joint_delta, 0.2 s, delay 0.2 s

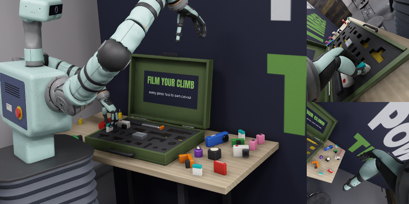R joints 22 121 19 86 150 -107 46, 377 -446 525, 0 0 -100, 100 0 0, 81, tips 13 -10 103, 18 89 104, 3 90 105. L joints 68 69 -78 116 103 -50 -3, 401 151 76, -8 7 -99, -28 96 9, 8, tips 13 -28 105, 18 -49 106, 4 -49 105. Torso joints 283. Base. Camera -648 -1624 780, 57 77 -29, 79 -61 -6

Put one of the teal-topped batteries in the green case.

R497501500499500502498500 L433527525519453593430492t502486495i499510496m500505498 B500500500
